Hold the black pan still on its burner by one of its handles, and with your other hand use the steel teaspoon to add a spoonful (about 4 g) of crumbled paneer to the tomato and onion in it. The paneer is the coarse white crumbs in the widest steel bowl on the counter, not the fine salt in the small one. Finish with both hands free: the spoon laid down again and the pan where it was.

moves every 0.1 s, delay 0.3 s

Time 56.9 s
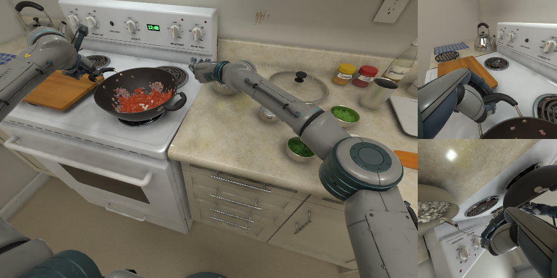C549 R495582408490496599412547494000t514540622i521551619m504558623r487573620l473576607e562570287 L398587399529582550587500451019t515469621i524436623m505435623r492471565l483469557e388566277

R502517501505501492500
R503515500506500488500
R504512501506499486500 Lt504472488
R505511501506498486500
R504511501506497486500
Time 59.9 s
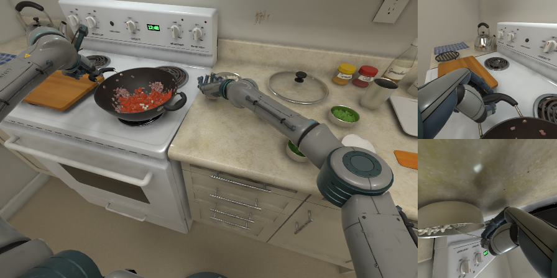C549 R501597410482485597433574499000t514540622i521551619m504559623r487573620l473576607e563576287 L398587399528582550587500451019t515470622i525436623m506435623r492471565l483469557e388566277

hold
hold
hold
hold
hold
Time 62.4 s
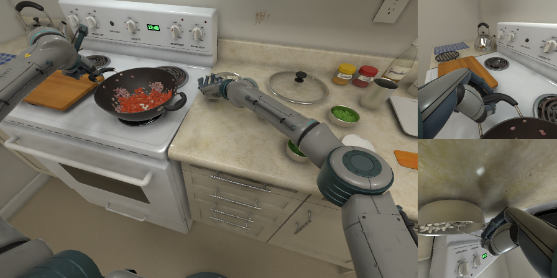C549 R501597409479485597438578499000t514540622i521551619m504559623r487573620l473576607e563575287 L398587399528582550587500451019t515470622i525436623m506435623r492471565l483469557e388566277

R499501499503499491500
R498500499503499491500
R498500499503499491500e497494500
R498500499504500491500 Lt503475490i498517495m500515494
R499500499504500491500
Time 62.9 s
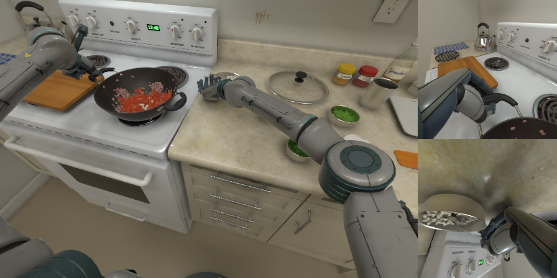C549 R500598409475484595452587502000t514540622i521551619m504558623r487573620l473576607e561572287 L398587399528582550587500451020t515470622i523436623m506434623r492471565l483469557e388566277

R499499500504500491500
R499499500505500492500 Lt503479492i497514496m499513495r500500498
R498498500506500492500e493489499 Lt502483495i497512497m499511496
R499497499505501492500 Lt502481493i497513496m499512495
R500496500506501492500 Lt503478491i498515495m499513494
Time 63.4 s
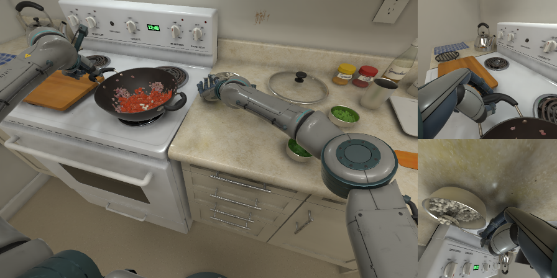C549 R499598408471481594467594509000t514540622i521551619m504558623r487573620l473576607e559567287 L398588399528582550587500451020t515470622i524436623m507434624r492471565l483469557e388566277

R499495500506500493500 Lt504476491m499514494
R499496500506500495500 Lt504474489i498517495m499515493
R500496500506500496500 Lt505469486i497519494m499518492
R500496500505500497500 Lt505467484i496521493m499519491
R499495501505500498500
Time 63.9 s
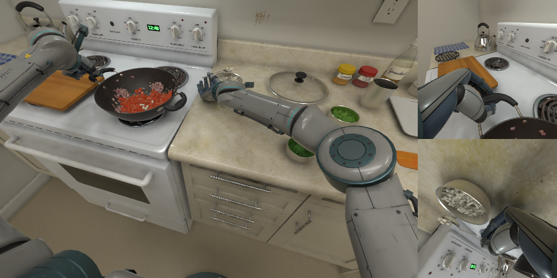C549 R498596408468475591481596520000t514540622i521551619m504558623r487573620l473576607e556562287 L398588399528582550587500451020t515470622i524436622m506434623r492472564l483469557e388566277

R499496501504500499500 Lt505468485
Lt505469485i498520493
Lt505471487i498520494m501518492
Lt504473488i498518494m501517492
R500500500 Lt504475490i498517495m501516493
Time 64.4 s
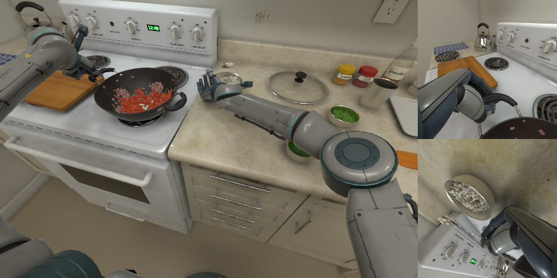C549 R498593408467468589486595529000t514540622i521551619m504558623r487573620l473576607e559566287 L398587399529582550587500451019t514469621i522436623m504435623r492472564l483469557e388566277

Lt503477491i498516495m501515494
Lt503478491m501514494
Lt503478492i498515496
Lt503477491
Lt503475490i497516495
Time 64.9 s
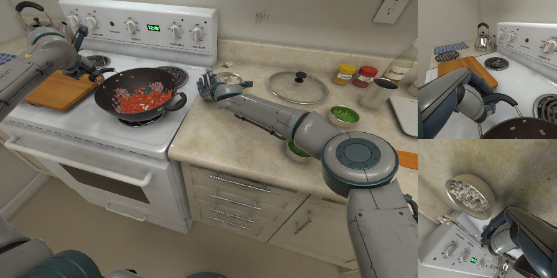C549 R498593408467468589486595529000t514540622i521551619m504558623r487573620l473576607e559566287 L398588399528582550587500451019t515470622i524436623m506435623r492472564l483469557e388566277

hold
R500500500500499499500 Lt503474490i497516495
R500498500501499498500 Lt503474489m498515493
R500495500502500498500
R500491499502500497500
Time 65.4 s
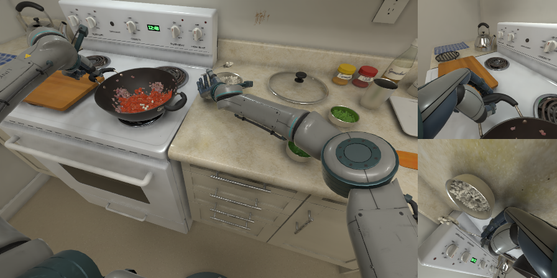C549 R498592408467468589486595529000t514540622i521551619m504558623r487573620l473576607e559566287 L398588399528582550587500451020t515470622i524436623m507434623r492472564l483469557e388566277

R500488498503500496500 Lt504472488i497517495m500516493
R500485498503500495500
R499483498503499495500
R497480496504499496500
R496478494503498496500
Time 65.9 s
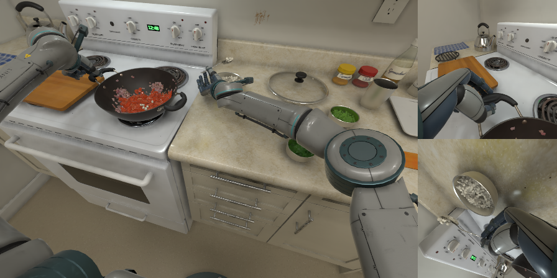C549 R497589407465466587491594533000t514540622i521551619m504558623r487573620l473576607e560564287 L398588399528582550587500451019t514470622i524436623m506435623r492472564l483469557e388566277

R493476491503497496500
R489476489503495496500 Lt504473489
R485476485502493497500e503481493
R482478482501492498500e503480492
R479481479500491498500e502480491 Lt504474489i498516495m499515494
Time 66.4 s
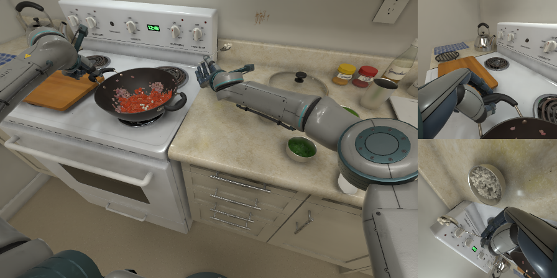C549 R495577404459464584497592538000t514540622i521551619m504558623r487573620l473576607e561556285 L398588399528582550587500451020t515470622i523436623m507434623r492472564l483469557e388566277

R477484478500490499500
R475488476499488500500
R473490475499487500500
R473493475499488499500
R473496475499488500500
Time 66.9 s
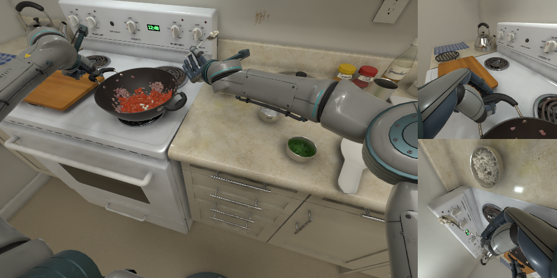C549 R484566393445465576495592539000t514540622i521551619m504558623r487573620l473576607e562545280 L398587399528582550587500451020t515470622i524436623m507434623r492472564l483469557e388566278

R474498475499488500500
R473498474499488500500
R473500475499488500500
R472501475498487500500
R473502475498488500500
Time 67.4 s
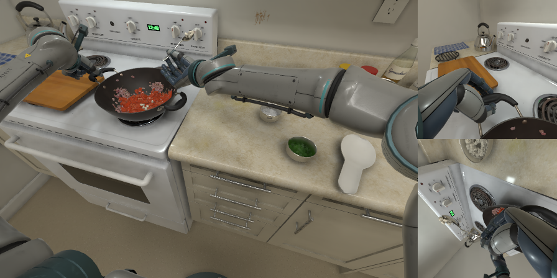C549 R469562378429466561487593535000t514540622i521551619m504558623r487573620l473576607e560537276 L398587399528582550587500451020t515470622i524436623m507434623r492472564l483469557e388566277

R473504474499488500500
R473505474499488500500
R473505475499488500500
R473506475499488500500
R473507475498488501500
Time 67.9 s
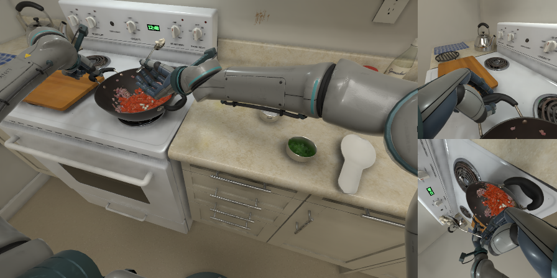C549 R453563363417468545479593529000t514540622i521551619m504558623r487573620l473576607e555533273 L398587399528582550587500451020t515470622i524436623m507434623r492472564l483469557e389566278

R482505482494492501500
R491504489489497502500
R497502494486499502500
R499503496484500502500
R500502497484500502500
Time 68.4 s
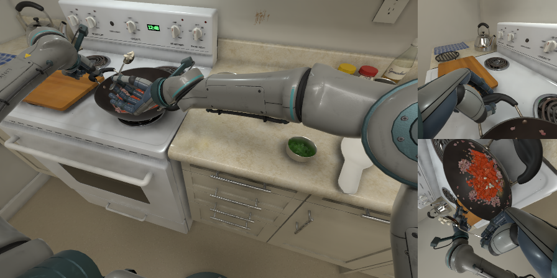C549 R439566349409469529473595519000t514540622i521551619m504558623r487573620l473576607e549532273 L398587399528582550587500451020t515470622i524436623m507434623r492472564l483469557e388566277

R500502498483500503500
R500502499484500503500e494501500
R500503500484500503500
R500504501485500504500e499506505
R499506502485501504500e502508508
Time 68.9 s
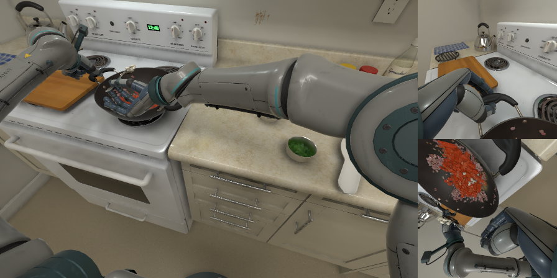C549 R438568347410475537469595490000t514540622i521551619m504558623r487573620l473576607e542528268 L398587399528582550587500451020t515470622i524436623m507434623r492472564l483469557e388566277

R499508503485503504500e502509508
R497509503485504504500e500508507
R497507504485504504500
R498504505485505505500
R499499505485505505500e501507505
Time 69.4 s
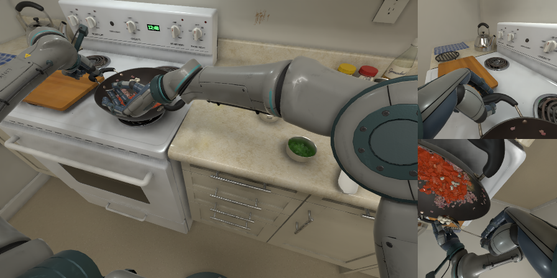C549 R438571348413481545462585464000t514540622i521551619m504558623r487573620l473576607e541531271 L398587399528582550587500451020t515470622i524436623m507434623r492472564l483469557e388566277

R499495506485504505500e501507505
R500493508485503505500e499506504
R500492509486503505500e499507505
R501492509486503505500e498507505
R502492509486502505500e498508505
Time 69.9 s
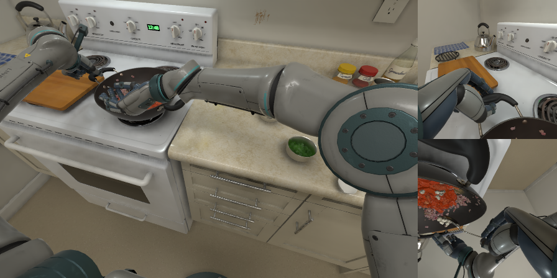C549 R437572351419489557452568444000t514540622i521551619m504558623r487573620l473576607e541535274 L398587399528582550587500451019t515470622i524436623m507434623r492472564l483469557e388566277

R502492510486502505500e498509506
R503494510487502505500e499510506
R503495509489501505500e498509505
R502495508490501505500e497509504
R502495507491501504500e498508504
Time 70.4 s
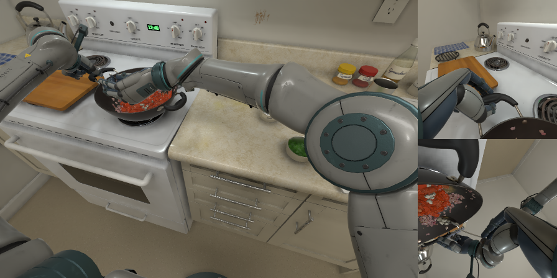C549 R438568356422498562444545431000t514540622i521551619m504558623r487573620l473576607e540539276 L398587399528582550587500451019t515470622i524436623m507434623r492472564l483469557e388566277

R502497506493501503500e500508504
R502498504496501502500e501504503
R501500501498500501500
R500500500
hold
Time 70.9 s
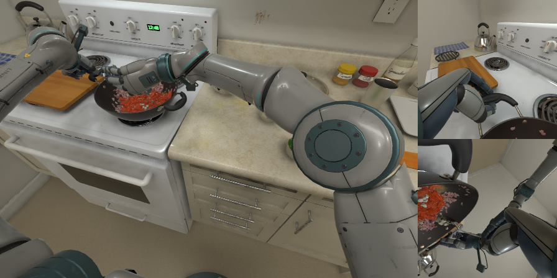C549 R439566360423504564439527425000t514540622i521551619m504558623r487573620l473576607e539543279 L398587399528582550587500451020t515470622i524436623m507434623r492472564l483469557e388566277

hold
hold
hold
hold
R502498505496502503500
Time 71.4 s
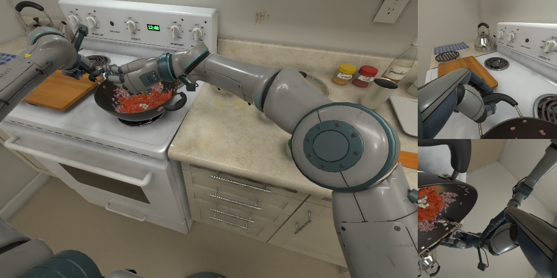C549 R439566360423505564439525425000t514540622i521551619m504558623r487573620l473576607e539544279 L398587399528582550587500451020t515470622i524436623m507434623r492472564l483469557e388566277

R504495509491504505500
R505494512488505507500
R506495512486506509500
R506496513486507509500
R507495513486507509500
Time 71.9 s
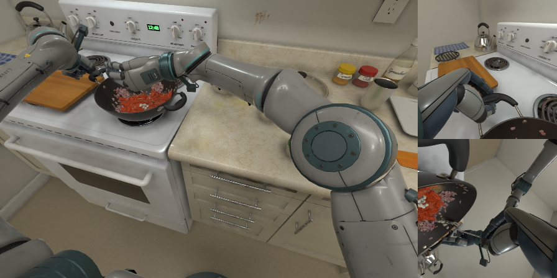C549 R440565362425506566436518425000t514540622i521551619m504558623r487573620l473576607e539545280 L398587399528582550587500451020t515470622i524436623m507434623r492472564l483469557e388566277

R507497513487506508500
R507498512488506508500
R506499510489505507500
R505500508491504505500
R503500504495502503500
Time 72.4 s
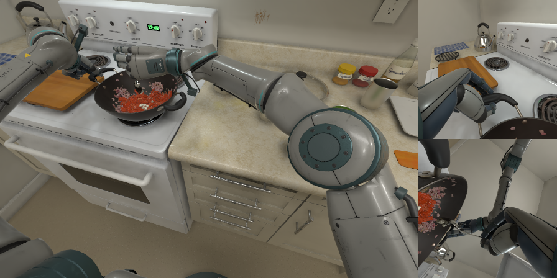C549 R444562370432513572427488433000t514540622i521551619m504558623r487573620l473576607e539548281 L398587399528582550587500451019t515470622i524436623m507434623r492472564l483469557e388566277

R501500501499501501500
hold
hold
hold
R498497499502502498500 Lt502485496i498509498m499509497r500500499
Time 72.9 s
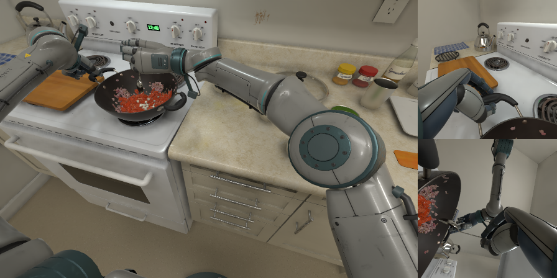C549 R446562373435518574425473440000t514540622i521551619m504558623r487573620l473576607e540549282 L398587399528582550587500451019t515470622i524436623m507434623r492472564l483469557e388566277

R496494497504505497500 Lt500499500i500501500m500501500r500500499l501500500
R495493496505507496500e508486495 Lt500502500i500498500m500498500r499500500l500500499
R495492495506508494500e508485494 Lt500504500i500496500m500496500r499500500l499500500
R495490494508509492500 Lt500509500i500491500m500491499r500500503l500500502
R495489493509510492500 Lt500512500i500486500m500488499r500500503l500500508
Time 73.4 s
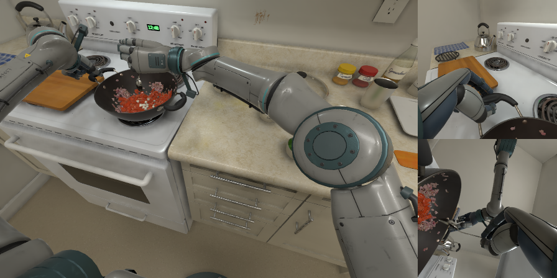C549 R445561372438517577422477442000t514540622i521551619m504558623r487573620l473576607e541547281 L398587399528582550587500451021t515471622i524435623m506434624r493472564l483469556e388566277

R496488491510511491500 Lt500509500i499491500m500492499r500499509l501501508
R498488490510510490500 Lt500504500m500497500r499499506l500499507
R500488489511510489500 L499496498r499499504l500499504
R502490490511510489500 L498492496m500501500r500499503l500499503
R506491489510509488500 L496489493r500499503
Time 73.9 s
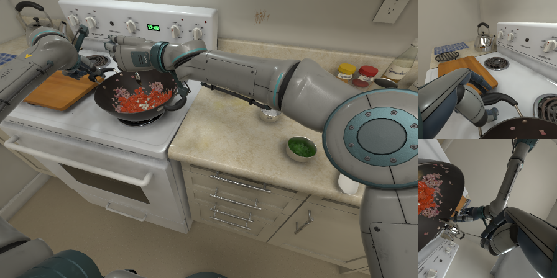C549 R443556370453512587412494453000t514540622i521551619m504558623r487573620l473576607e545538277 L398588399528582550587500451042t515481622i524424623m506423623r492472567l483469560e388566277

R510492489510509487500 L495487491r500499503l500499502
R514493488510508487500e513491494 L494482488r500499503l500499502
R518495488508508486500e509483487 L493479487l500499502
R523498488507508485500e509479482 L492476484l500499504
R527503487506508485500e509478479 L491475482
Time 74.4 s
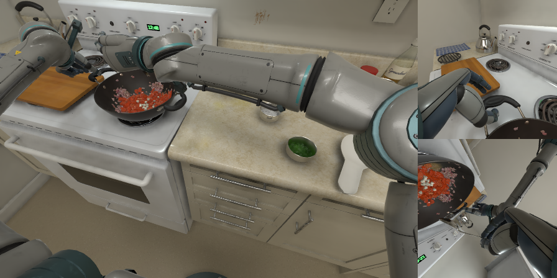C549 R446549363473500596407525474000t514540622i521551619m504558623r487573620l473576607e552536275 L396583396528582550587500451045t515483622i523422623m506422623r492470576l482469566e387566275

R532507488505508484500e509477477 L491474481
R535511489503508484500e508477476 L493475481l500500501
R536516489500508484500e506479476 L493477481
R537521490498509484500e504483478 L493479482
R537525492495509485500e501487482 L495483485
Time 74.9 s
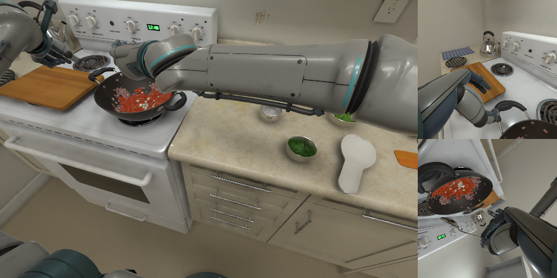C549 R460549357486492599415553492000t514540622i521551619m504558623r487573620l473576607e558525266 L392570387528582550587500451045t515483622i523422623m506422623r492469578l482467570e385568271

R535528494493509485500e499490486 L496486487
R533531495491509486500e498494492 L496488490
R530533496489509487500e498499499 L497491492
R526534498487508489500
R522536499486508490500
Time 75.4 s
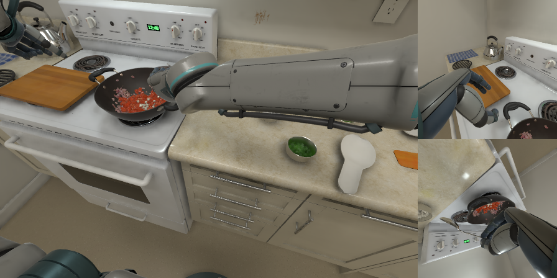C549 R481561352500498600434575501000t514540622i521551619m504558623r487573620l473576607e561517256 L389559378528582551587500451045t515483622i523422623m506422623r492469578l482468570e384569268

R519537501485507491500
R514536501484506493500 L500500500
R512533502485505494500
R509531502486504496500e499517520
R506528502487503497500e499517519
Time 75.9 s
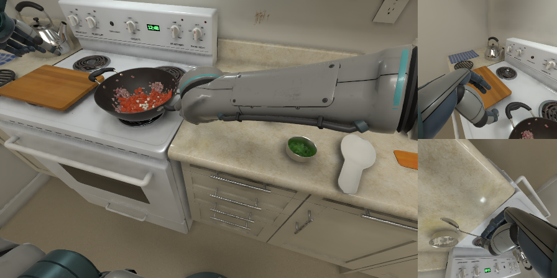C549 R495581351515520597452587490000t514540622i521551619m504558623r487573620l473576607e560519258 L388557375528582550587500451045t515483622i523422623m506422623r492469578l482468570e383569268

R504526502489502498500e497516516
R502522501492502499500e497513512
R501519501494501499500
R500513501
R500509500499500500500
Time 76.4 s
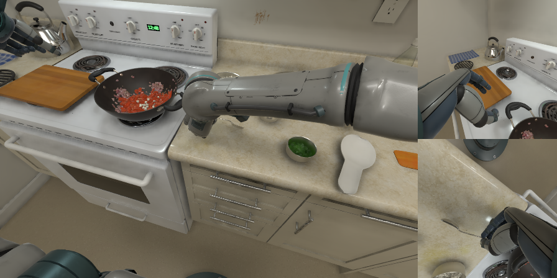C549 R500597351524540588457586472000t514540622i521551619m504558623r487573620l473576607e558527268 L388557375528582550587500451045t515483622i523422623m506422623r492469578l482468570e383569268

hold
hold
R500500500
hold
Rt502505498i500496498
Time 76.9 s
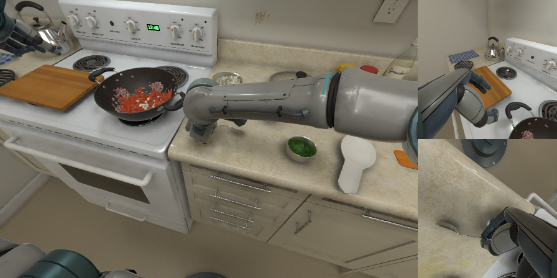C549 R500606352525547585458584466000t514540622i521551619m504559623r487573620l473576607e557530271 L388557375528582550587500451045t515483622i523422623m506422623r492469578l482468570e384569268

R500499500t501502500i500499500m500499500
R500498500t500499500i500501500m500501500r500501500l500501500
R499497499t500497500i500503501m500504500r500504500l500503499
R499497498t500495500i500505501m500506500r500506500l500506499
R499497495t501480499i501524503m500516499r500515500l500514496
R498497492t501483499i500524503m500513499r501509500l500509498
R497496488i499517502r501502500l500503499
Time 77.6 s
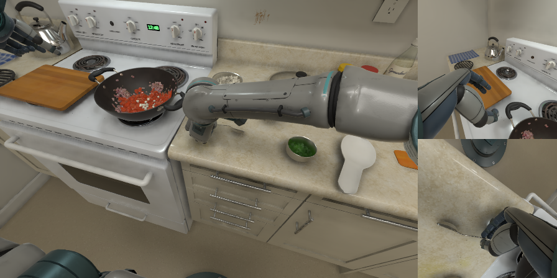C549 R500605351525547585458584466004t514538623i522553619m504561624r487575620l473578607e557530271 L388557375528582550587500451045t515483622i523422623m506422623r492469578l482468570e383569268

R497494485i499504501r501495500l500495501
R497490482r500493500l500492502
R498485480i500499500r500493500l500492502
R500479479l500494501
R502474478l500497501e512487484
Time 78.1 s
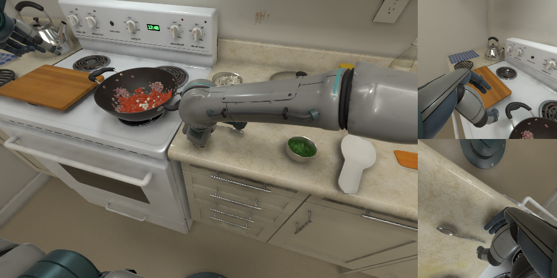C549 R499602345525546585458584466040t515520622i521575623m504575623r488582620l473584606e558527268 L388557375528582550587500451045t515483622i523422623m506422623r492469578l482468570e384569268

R505471478
R507468478
R507470481
R507473484
R506476486
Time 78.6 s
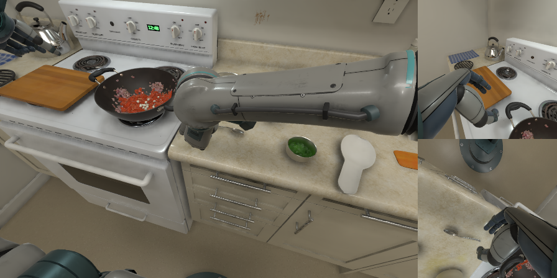C549 R500589333525546585458584466040t515520622i521575623m504575623r488576620l473577607e563520259 L388557375528582550587500451045t515483622i523422623m506422623r492469578l482468570e383569268

R505482489
R503490494
hold
R500500501
hold
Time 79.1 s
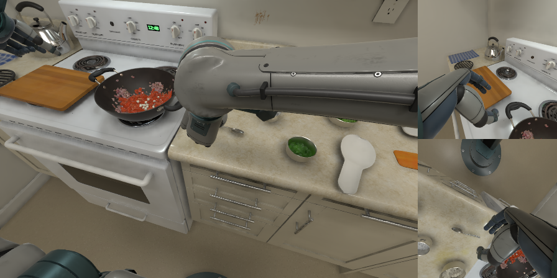C549 R503576325525546585458584466040t515520622i521575623m504575623r488576620l473577607e569515250 L388557375528582550587500451045t515483622i523422623m506422623r492469578l482468570e383569268

hold
hold
R504503506497500501500
R508507512495500502500
R512510516493500502500
R514512519492500502500
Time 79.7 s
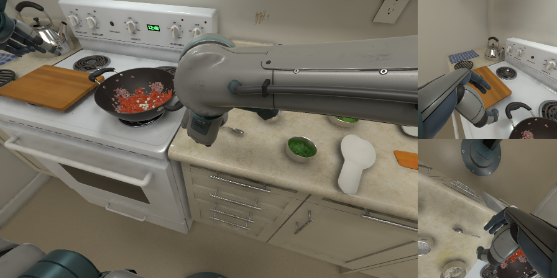C549 R504576325525546585458584466040t515520622i521575623m504575623r488576620l473577607e569515249 L388557375528582550587500451045t515483622i523422623m506422623r492469578l482468570e383569268

R517514522491500502500e510519521
R518516524490500502500
R520519527490500503500
R519520526491500503500
R518520523492500502500
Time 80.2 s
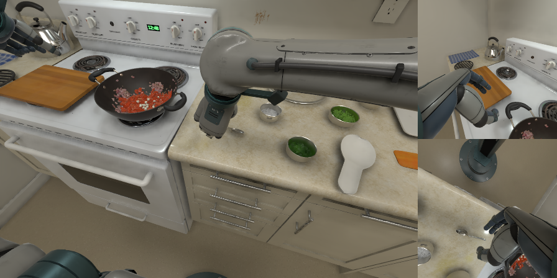C549 R510582334524558578455577455040t515520622i521575623m504575623r488576620l473577607e573522258 L388557375528582550587500451045t515483622i523422623m506422623r492469578l482468570e384569268

R516520520494500502500
R512520516496500501500
R509519512497500500500
R506517508
R503513504
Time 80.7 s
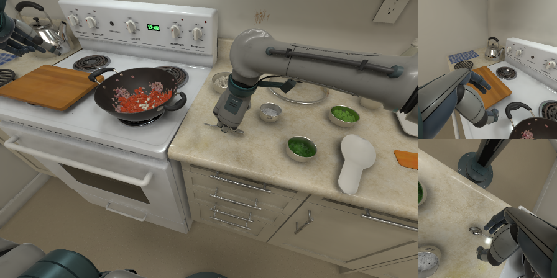C549 R520593347520572566452566443040t515520622i521575623m504575623r488576620l473577607e575533268 L388557375528582550587500451045t515483622i523422623m506422623r492469578l482468570e384569268

R501509501500500501500
R501506500
hold
hold
hold
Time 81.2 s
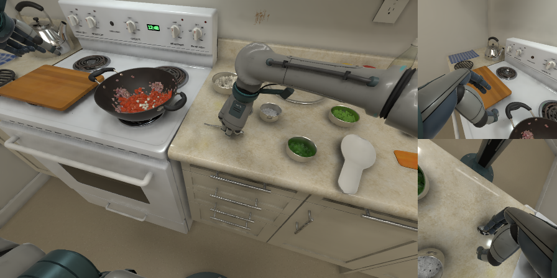C549 R523602351520574564451564441040t515520622i521575623m504575623r488576620l473577607e575537272 L388557375528582550587500451045t515483622i523422623m506422623r492469578l482468570e384569268

R500498500
R500494500
R500488499
R500483497
R501476494
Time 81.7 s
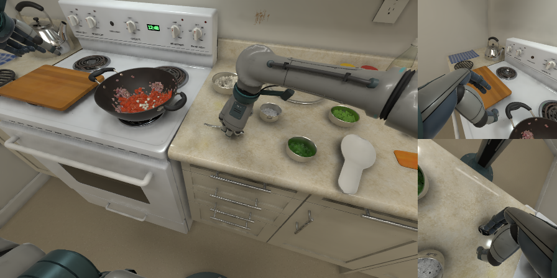C549 R523602351520574564451564441040t515520622i521575623m504575623r488576620l473577607e576538272 L388557375528582550587500451045t515483622i523422623m506422623r492469578l482468570e384569268

R502470490e503489490
R504467483e507488486
R506464477e510485481
R509466473e512484477
R511469470e514485475
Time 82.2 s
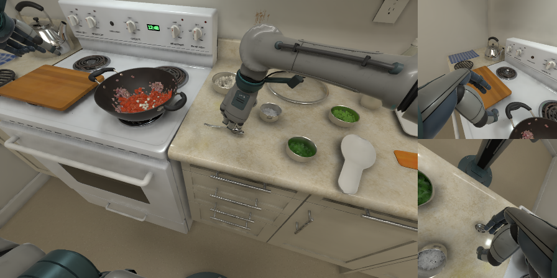C549 R524591348519574564451564441040t515520622i521575623m504575623r488576620l473577607e576533268 L388557375528582550587500451045t515483622i523422623m506422623r492469578l482468570e384569268

R511474471e514488476
R510478473e513491478
R509483477
R507487481
R504493489
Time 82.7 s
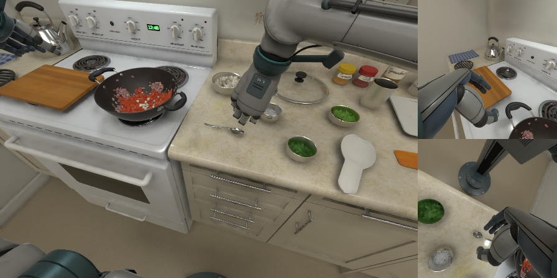C549 R529573334519574565451564441040t515520622i521575623m504575623r488576620l473577607e584525256 L388557375528582550587500451045t515483622i523422623m506422623r492469578l482468570e384569268

hold
hold
hold
hold
hold
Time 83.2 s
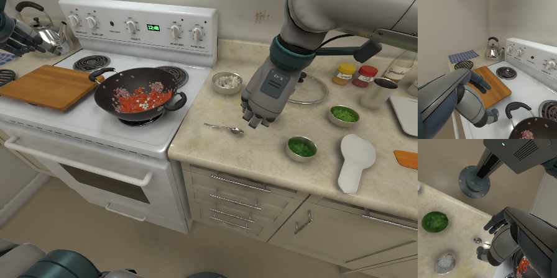C549 R532567325519574564451564441040t515520622i521575623m504575623r488576620l473577607e588523249 L388557375528582550587500451045t515483622i523422623m506422623r492469578l482468570e383569268

hold
hold
hold
hold
hold
